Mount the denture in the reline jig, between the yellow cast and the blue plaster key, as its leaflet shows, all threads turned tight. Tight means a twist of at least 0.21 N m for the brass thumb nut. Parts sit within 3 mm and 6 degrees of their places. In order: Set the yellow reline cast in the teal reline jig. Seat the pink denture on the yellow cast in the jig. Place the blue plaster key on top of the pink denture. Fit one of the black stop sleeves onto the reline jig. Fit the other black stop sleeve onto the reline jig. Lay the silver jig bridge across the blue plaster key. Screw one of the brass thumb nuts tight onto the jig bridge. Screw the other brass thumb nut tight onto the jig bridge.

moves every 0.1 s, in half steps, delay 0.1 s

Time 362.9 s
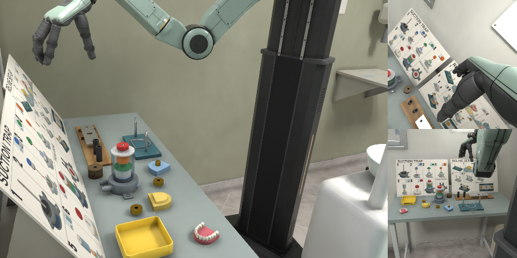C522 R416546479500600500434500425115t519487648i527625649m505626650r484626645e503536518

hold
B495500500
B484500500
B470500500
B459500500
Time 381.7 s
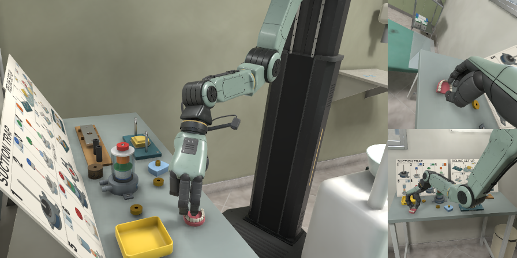C522 R504615414500600500486500401024t520536647i530579649m508579649r487550570e556549512

Rt500504500m500495500
R500500500501500498500t500505500m500494500r500500502
Rt500505500m500495500
R500500500t500504500m500495500
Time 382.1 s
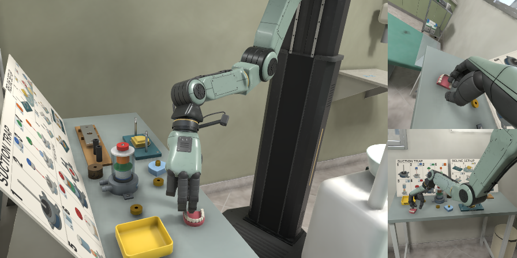C522 R502616417500600500495500400024t519536649i531582650m508575650r487549580e554549513

Rt500504500m500494500
Rt500504500m500494500
Rt500504500m500494500
Rt500504500m500494500
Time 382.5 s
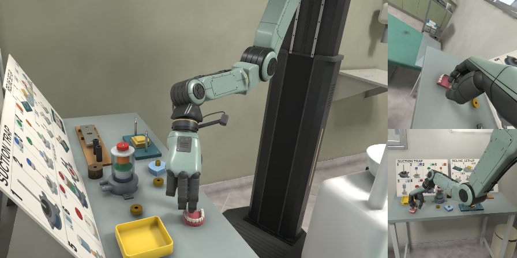C522 R502616417500600500495500400015t520541649i531582650m508568650r487549580e554549513

Rt500504500
Rt500504500
Rt500504500
Rt500504500
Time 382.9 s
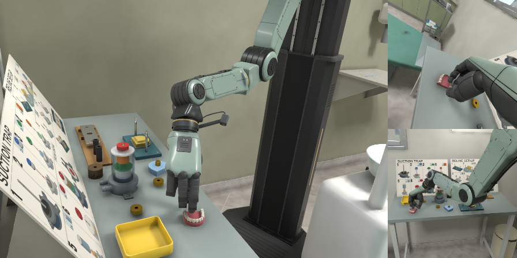C522 R502616417500600500495500400008t520545649i531582650m508562650r487549580e554549513

Rt500501500m500499499
Rt500503499i500497500m500497499r500500499
Rt500500499i500499500m500500499
R500498500t499486501i500507501m501515502
R500492500500502500500t500472501i500517500m501530501r500500501
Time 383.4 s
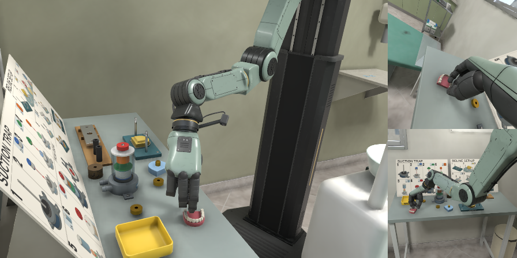C522 R502616417500600500495500400003t520549648i531581650m508561650r487549579e554549513

R500480500500506500500t500467501i500519500m500533501r500500501
R501476498500516500500t500474499m499521499
R504482498500530500500i500506500m499514499
R504492498500542500500
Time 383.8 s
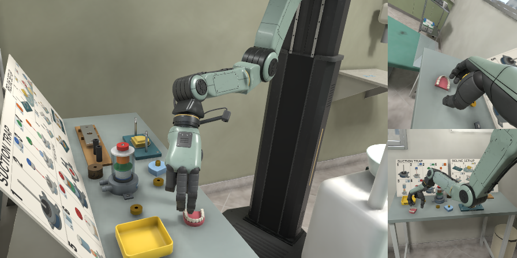C522 R502612417500600500488500401061t520517650i531600650m509594651r487549580e556550513

R503496495500548500500
R506500494502550501500
R504500493501552503500
R506502494499554502500
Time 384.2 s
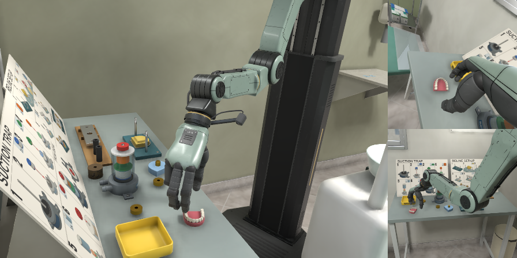C522 R503611416501600500455500411071t519511649i531601650m508601650r487549580e562552515

R506500494500554500500
R504500493500554500500
R505500492502554501500
R506502494502556501500
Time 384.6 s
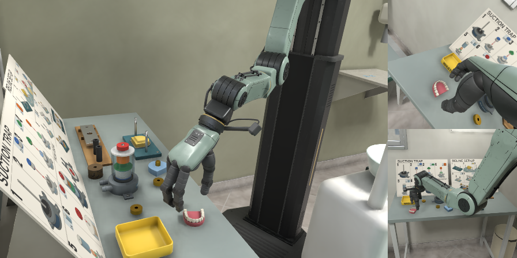C522 R504611415500600499423500437071t519511649i531601650m508601650r487549580e566552513

R504502493500558500500
R505502492500560500500
R507502493502566501500
R507502493502568501500
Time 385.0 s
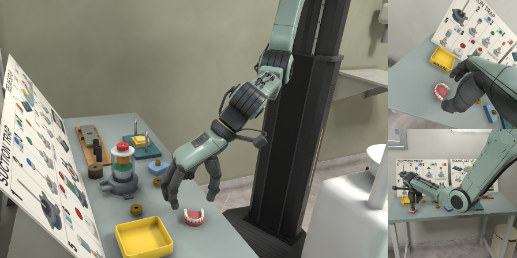C522 R505612414500600499403500476071t519511649i531601650m508601650r487549580e567549505

R505500492501566498500
R505500492501560498500
R504500493501552498500
R504500498501542498500
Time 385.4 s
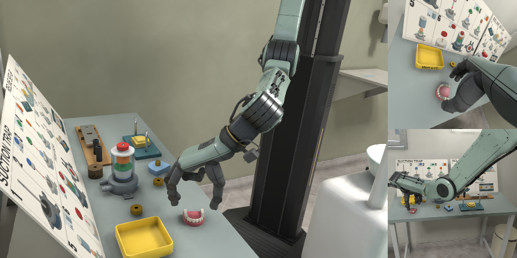C522 R506612412500600500403500525071t519511649i531601650m508601650r487549580e565539489

R504498498500530500500
R503498499502518501500
hold
R500500500
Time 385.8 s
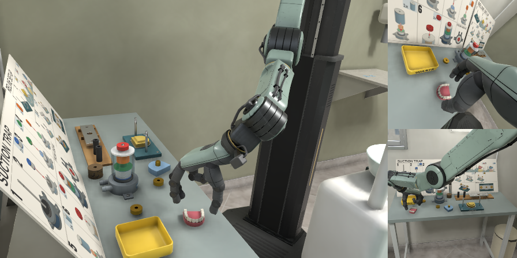C522 R507612411500600500412500547071t519511649i531601650m508601650r487549580e562529478

hold
hold
R499512497500502500500t500503500i500497500m500498500
R500524496t500505500i500499499r500500499
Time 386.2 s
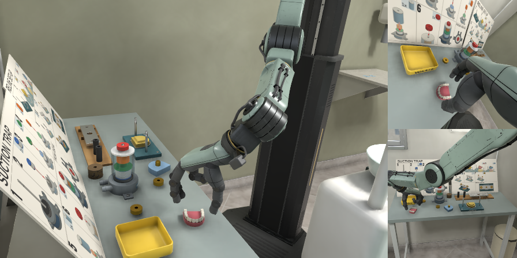C522 R507612411500600500413499549071t519511649i531601650m508601650r487549580e562529478

R500526496498502499500t500502500r500499500
R499524497i500499500r500499500
R498520499r500500501
R499512502r500501500e485434453
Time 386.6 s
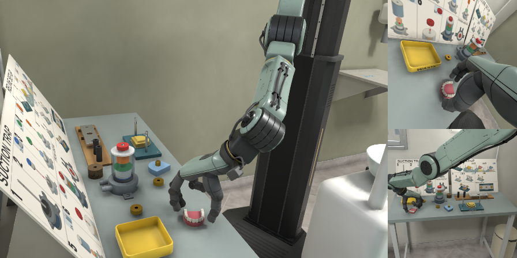C522 R507618411500600500413500550067t519514649i531599650m508600650r487548580e560522472

R501506503e489444465
Re495476485
hold
hold
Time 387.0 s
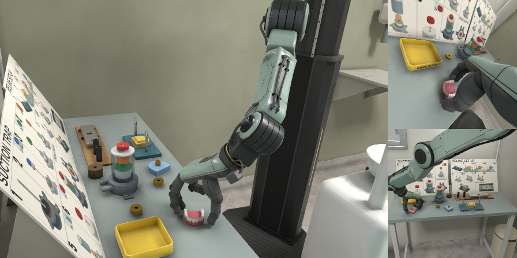C522 R507620411500600500413500550067t519513649i531598650m508600650r487549580e558512466

hold
R501504498500496500500e510536518
R502508501503492499500e514560537
R502508504e511542528
